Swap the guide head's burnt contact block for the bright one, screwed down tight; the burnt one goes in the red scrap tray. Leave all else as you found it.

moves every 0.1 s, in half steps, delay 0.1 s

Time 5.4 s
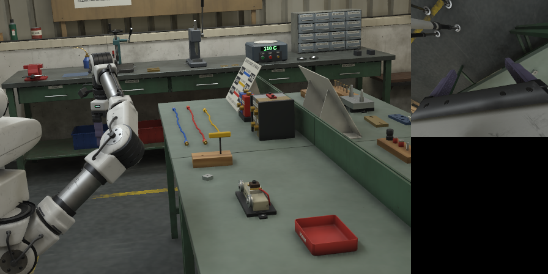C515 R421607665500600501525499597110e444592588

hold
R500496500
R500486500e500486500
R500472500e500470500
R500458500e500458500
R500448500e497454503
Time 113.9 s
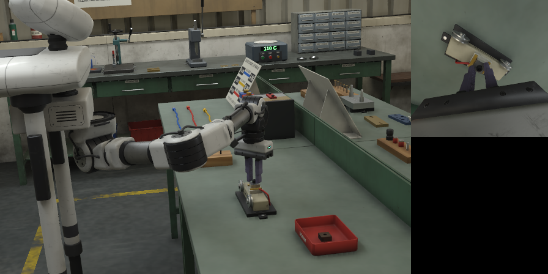C515 R531644658500600500414500551021e485595581

R500502500500374500500
R500502500501374502500e503518500
R500500500501374502500
R500498500503374500500e502516499
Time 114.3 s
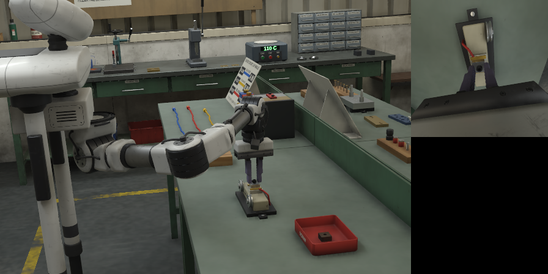C515 R531645658500600500406500466021e486599581

R500500500502374499500
R500500500500374500500e503508503
R500502503500374500500e498482501
R500500500500376500500e497478500
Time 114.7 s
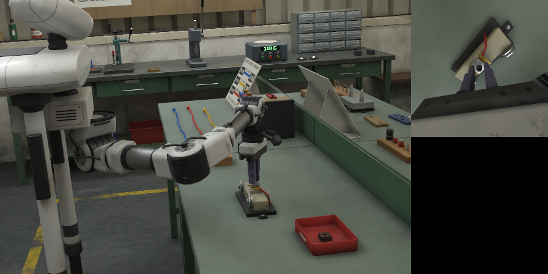C515 R531644658500600500467500406021e486602581

R499498498503376500500e497494497
R500500500501374502500
R503500500500382500486e503516500
R500500500500424500500
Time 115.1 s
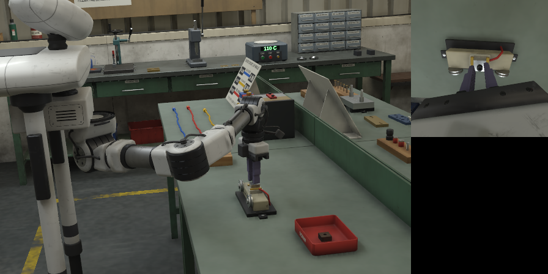C515 R531644658500600500552500414021e486601581

hold
hold
R500500500500502500500
hold
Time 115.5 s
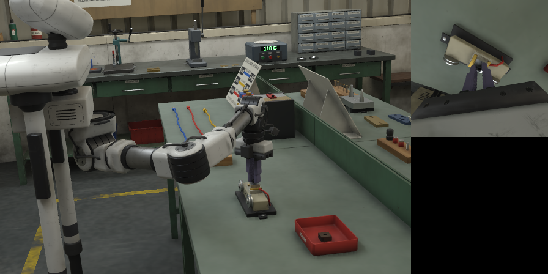C515 R531644658500600500577500436012e486602581

hold
hold
hold
R500500500500550500500e497494497
R500500500500598500500e498486501
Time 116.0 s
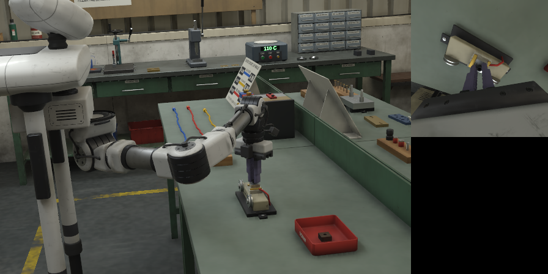C515 R531644658500600500575500434012e486602581

R500500500500624500500
R500500500499626498500e496482498
R500500500499626498500
R500500500499626498500e496478498
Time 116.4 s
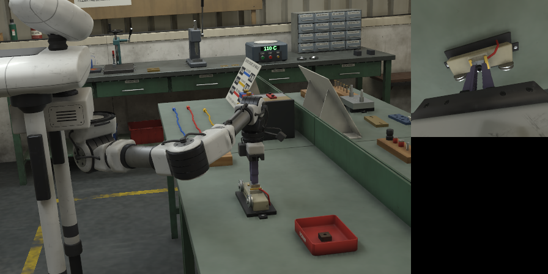C515 R531644658500600500499500400012e486599581

R500500500498626501500e497474503
R500500500498626501500
R500500500498626501500e496476501
R500500500497626500500
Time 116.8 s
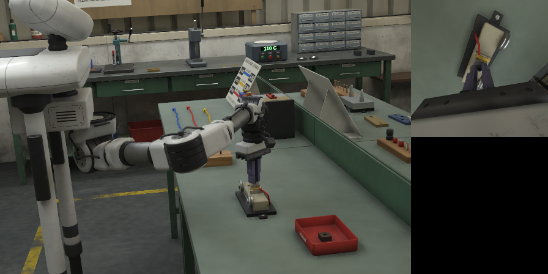C515 R531644658500600500422500437012e485595581

R500500500497626500500e496474501
R500500500497626500500
R500500500500626500500e494472502
R500500500500626500500
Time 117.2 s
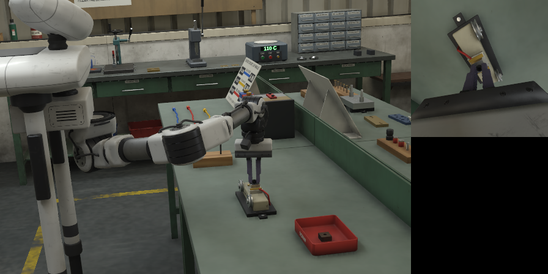C515 R531644658500600500402500521012e484590581

R500500500499626498500e493468504
R500500500499626498500
R499500498500626500500e492466506
R500500500500626500500
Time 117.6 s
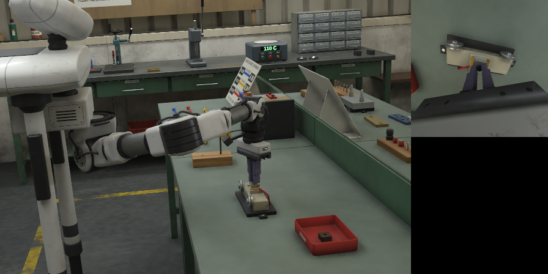C515 R531644658500600500445500583012e483585582

R500500500498626501500e498492501
R500500500498626501500
R498500501499626498500
R498500501499626498500e500502500
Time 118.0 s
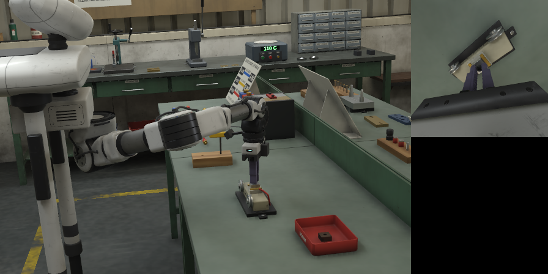C515 R531644658500600500540500592012e482581582

R500500500500626500500
R500500500500626500500
R500500500500626500500e493466511
R500500500498616501515
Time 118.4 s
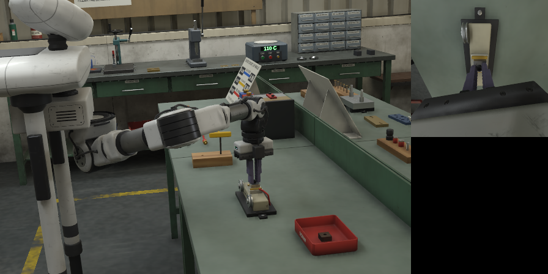C515 R531645658500600500596500527012e482580582

R500500500500574500509
R500500500500520500500
R500500500500454500500
R500500500500404500500e508526494
